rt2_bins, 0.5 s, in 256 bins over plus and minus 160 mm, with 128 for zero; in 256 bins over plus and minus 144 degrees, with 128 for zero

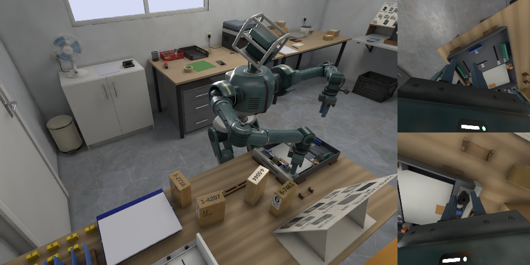R 450 -49 868, 0 0 -100, 54 -84 0, 33. L 297 314 991, 0 0 -100, 76 -65 0, 35. Base. Camera 879 -807 1673, -70 38 -61, 49 87 -2

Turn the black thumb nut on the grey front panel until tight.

0 128 128 128 128 128 138 255 128 128 128 128 128 128 174 128 128 128
